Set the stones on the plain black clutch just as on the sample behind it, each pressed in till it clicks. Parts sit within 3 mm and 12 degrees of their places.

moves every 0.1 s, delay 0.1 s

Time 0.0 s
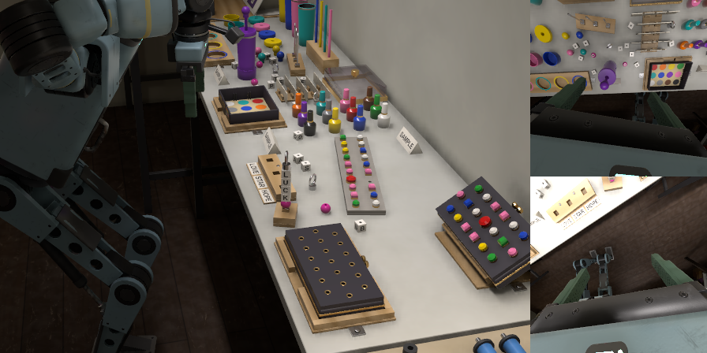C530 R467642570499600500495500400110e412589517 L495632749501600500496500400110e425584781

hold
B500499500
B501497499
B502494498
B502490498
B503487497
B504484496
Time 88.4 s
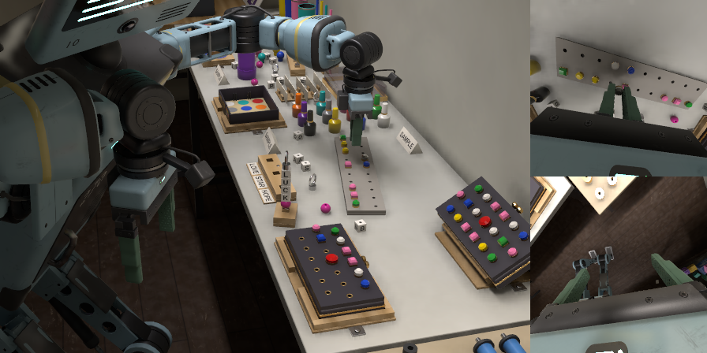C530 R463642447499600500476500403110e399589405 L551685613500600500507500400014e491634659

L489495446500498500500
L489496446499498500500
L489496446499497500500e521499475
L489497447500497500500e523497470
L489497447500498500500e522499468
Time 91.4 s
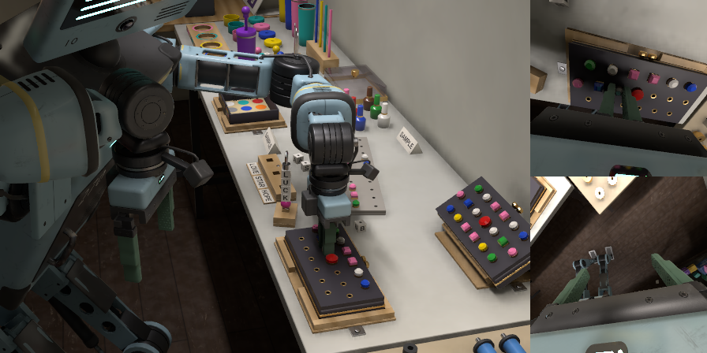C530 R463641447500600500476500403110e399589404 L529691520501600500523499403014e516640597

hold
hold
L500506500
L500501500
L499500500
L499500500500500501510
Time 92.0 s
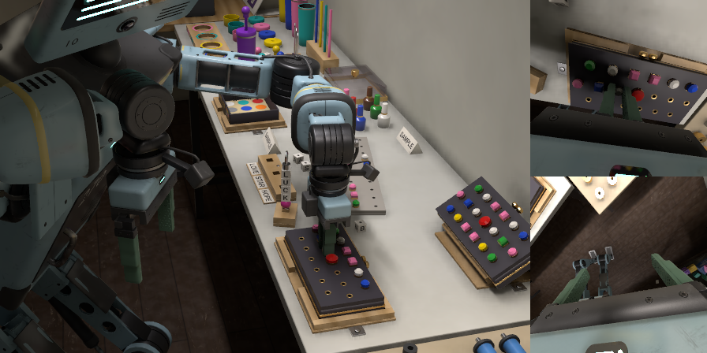C530 R463642446499600501476500403110e399589404 L529691520501600500523500403014e516640597

L500500500500500501505
L500500500
hold
L500499500
L500494500
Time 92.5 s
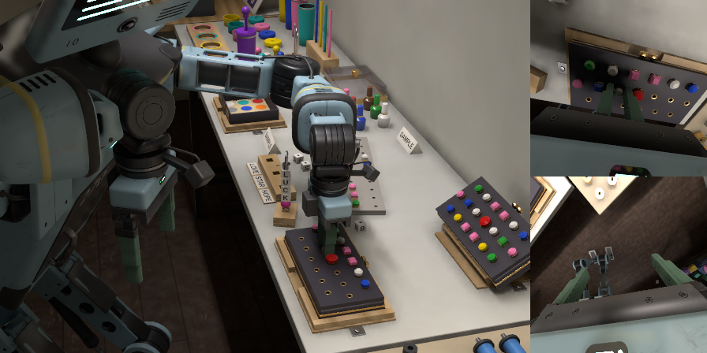C530 R463641447499600501476500403110e399589404 L529691521500600500523500403019e516640596

L500488501
L502486505500501500500
L504486513500502500504
L507488527500502500500e500491525
L511491539500503500500e498492536
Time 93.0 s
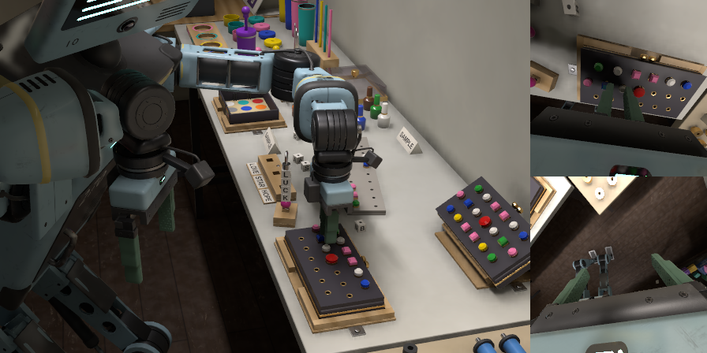C530 R463642446499600501476500403110e399589404 L531685526500600500521500402023e516637602

L513493547500503500500e495496543
L514494551500503500500e492498545
L514496552500503500500e490498543
L514498552500503500500e488497541
L514499552501503500500
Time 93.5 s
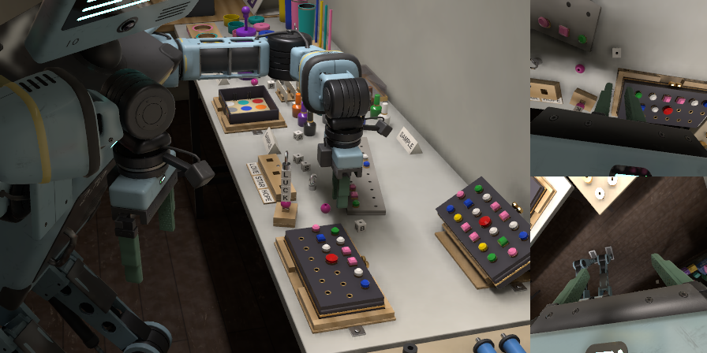C530 R463642447499600501476500403110e399589404 L539682553500600500516499401023e512635625

L515499553501503500500
L514500552500503500500
L514502552500503500500
L514503552500503500500
L514504552501503500500e481497528
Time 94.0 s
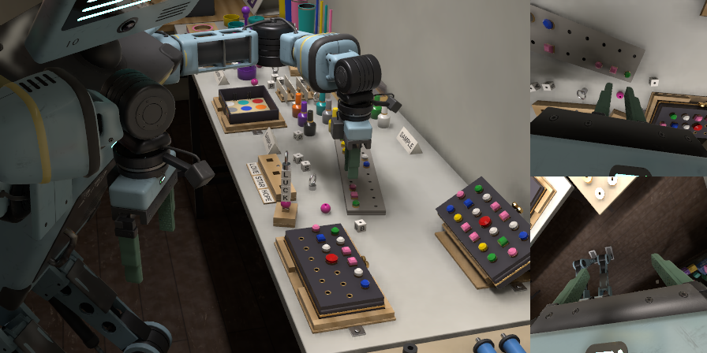C530 R463642447499600501476500403110e399589404 L547682581500600500510500400023e503635644

L514505552501503500500e482498524
L515507552500503500500e482500522
L514510552500503500500e483500520
L513511550500503500500
L512512546500503500500
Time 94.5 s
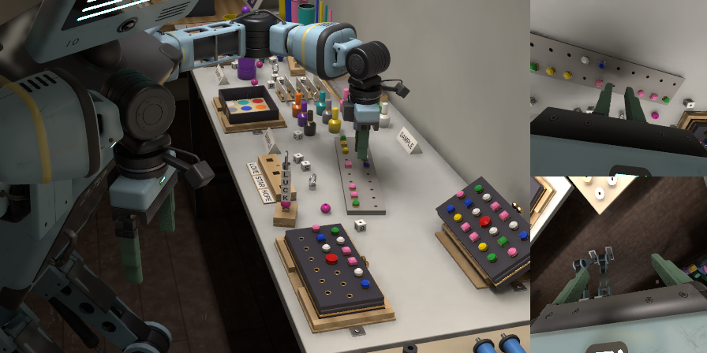C530 R463642447499600501476500403110e399589404 L555686609500600499504499400023e494635656

L511514540501503500500
L508512528
L505508516500502500500
L502504507
hold
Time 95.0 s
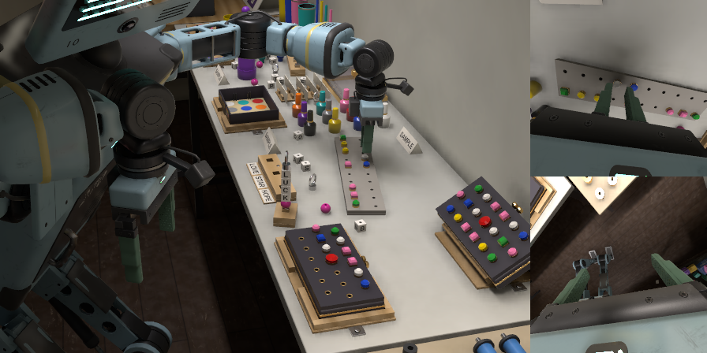C530 R463642447499600501476500403110e399589404 L559692622500600500500500400023e491637659

L500500500
hold
L500501500
L500507500
L500513500
L500514500
L500511500
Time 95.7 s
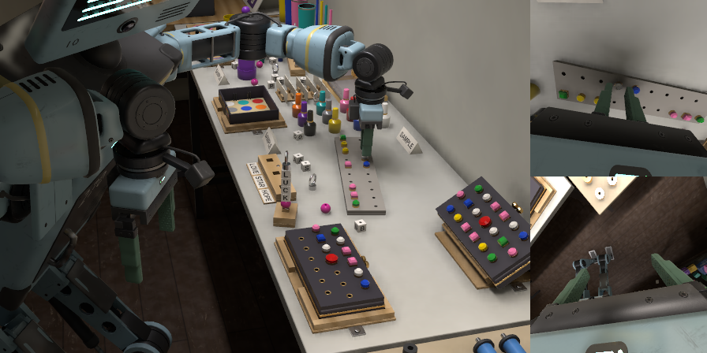C530 R463642447499600501476500403110e399589404 L559695622500600500500500400023e491638659

L500508500
L500505500
hold
hold
L500500500500500500477
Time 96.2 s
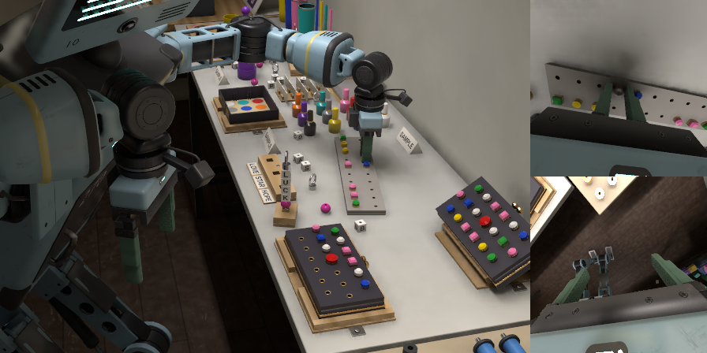C530 R463642447499600501476500403110e399589404 L559698622500600500500500400023e491639659

hold
hold
hold
L500499500
L500494500
L500488499
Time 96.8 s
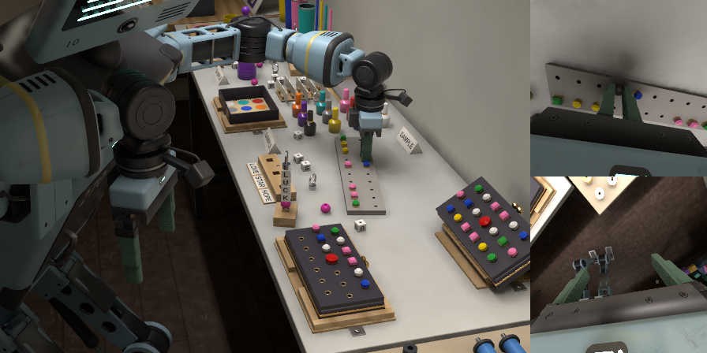C530 R463642447499600501476500403110e399589404 L559698622500600500500500400014e491639659

L499484495500499500500
L498483488500498500500
L495484474500498500500e507493494
L492486461500498500500e511492490
L490487452500497500500
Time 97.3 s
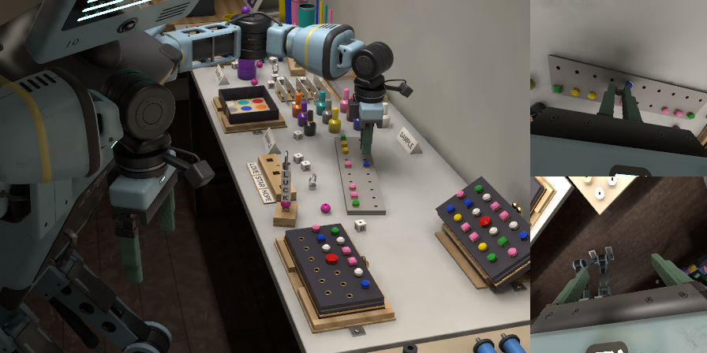C530 R463641447499600500476500403110e399589404 L558690614500600500503500400014e494636656

L490489448500497500500
L490490447500497500500
L490492447500497500500
L490493446
L489494445500498500500e520498470
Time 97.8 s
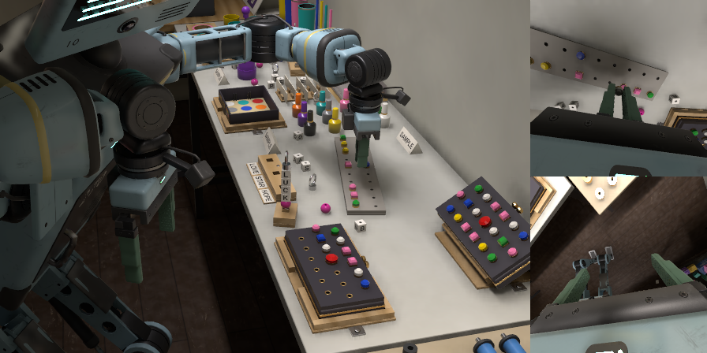C530 R463642447499600500476500403110e399589405 L552684586501600500508500400014e503636644

L489495445500497500500e519497468
L489496446499497500500e519498464
L490497446499497500500e517499463
L490498446500497500500e516500459
L490498446500497500500e514500457
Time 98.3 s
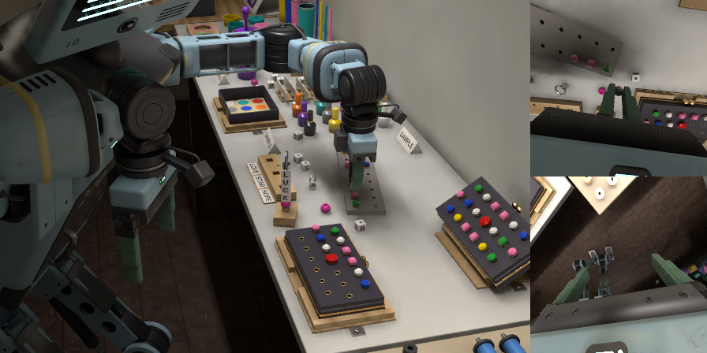C530 R463642447499600500476500403110e399589405 L545682557500600500513500401014e513635624

L489499446e512500455
L489501446499498500500e509500456
L489502446499497500500e507500452
L489502446500497500500e504499450
L490503446500497500500
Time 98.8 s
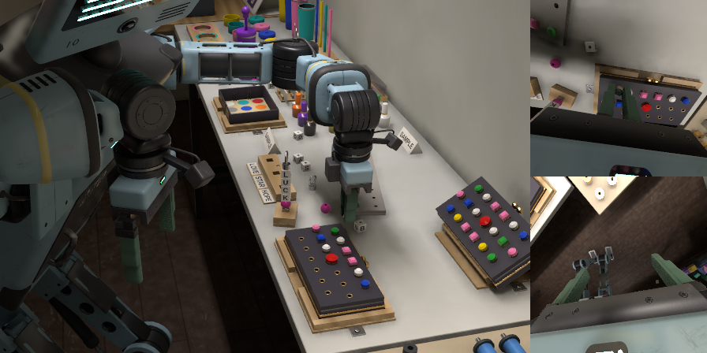C530 R463642447499600500476500403110e399589405 L539682528500600500518500402014e517634599

L490504450499497500500
L491505456499497500500
L494504468
L496503480500498499500
L499502491
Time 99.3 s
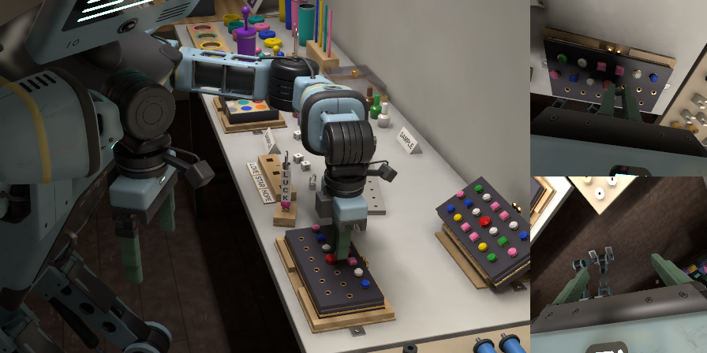C530 R463642446499600500476500403110e399589405 L534684506500600500523500403014e514636580

hold
hold
hold
L499505501
L499511501
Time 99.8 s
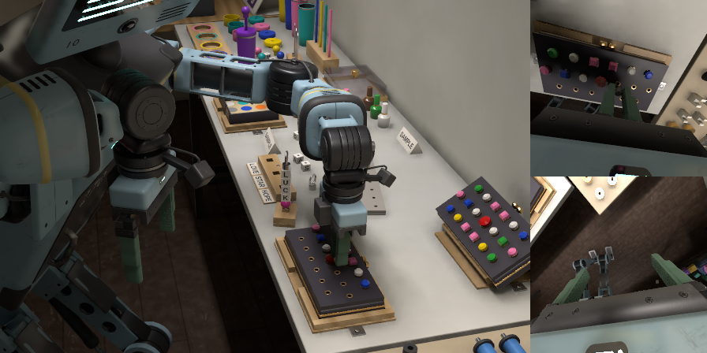C530 R463642447499600501476500403110e399589404 L533685504500600500524500403014e514636579

L500513501
L500510500
L500509500
L500510500
L500511500e500501499
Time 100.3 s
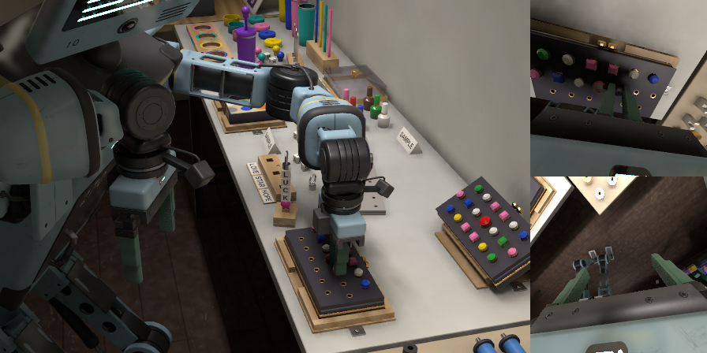C530 R463641447499600501476500403110e399589404 L533691505500600500524500403014e514639579

L500512500e500501499
L500513500e499506500
Le499507500
hold
hold
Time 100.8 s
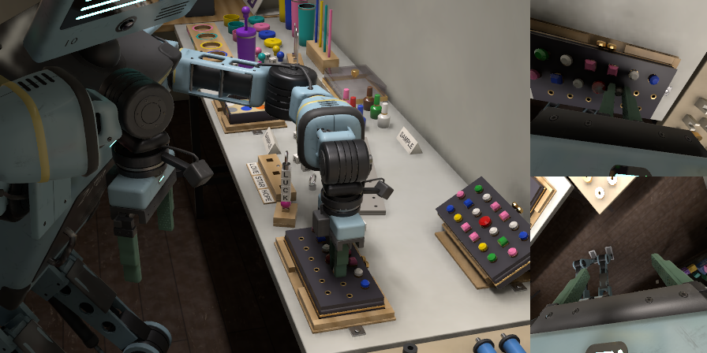C530 R463642447499600500476500403110e399589404 L533691504501600500524499403014e514639579

L500507500
L500502500
L500501500
L500501500500500500510
L500501500500500500505
L500499500
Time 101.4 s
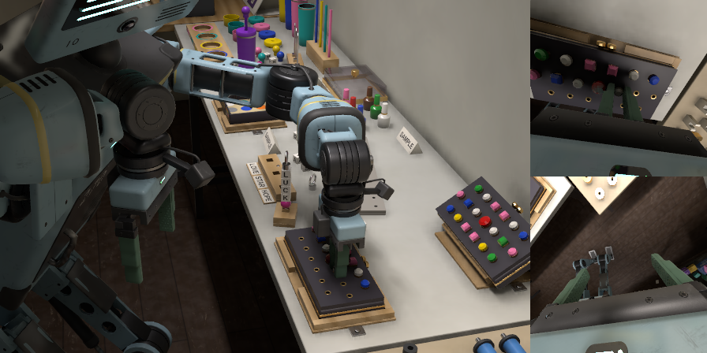C530 R463642447499600501476500403110e399589404 L533691504500600500524500403024e514639579

L500493500
L500487501
L501486507500501500500
L502487516500501500504
L503489530500502500500
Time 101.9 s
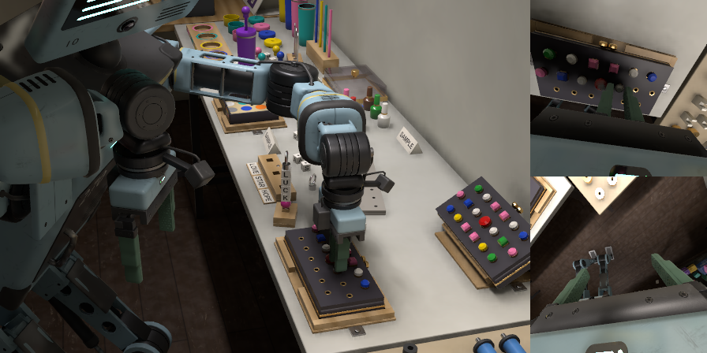C530 R463642446499600501476500403110e399589404 L534686506500600500523500403020e515636582

L503491542500502500500
L504494550500502500500e503497550
L504495553500503501500e500497552
L505496555e497497551
L505497554501502500500
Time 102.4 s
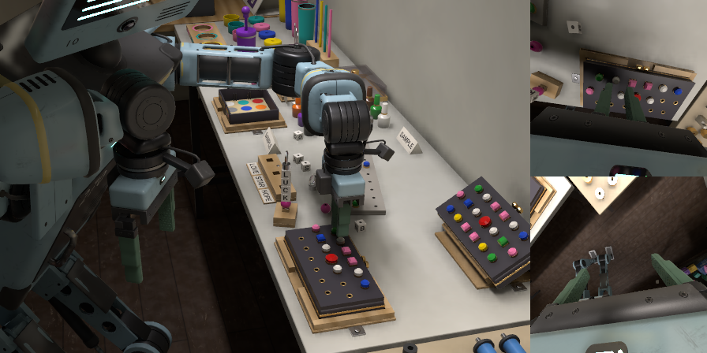C530 R463642447499600501476500403110e399589404 L536682531500600500519500402023e516635608

L505498554501503500500
L504499554
L504499555500502501500
L505499555500502500500e481497546
L505500555500503500500
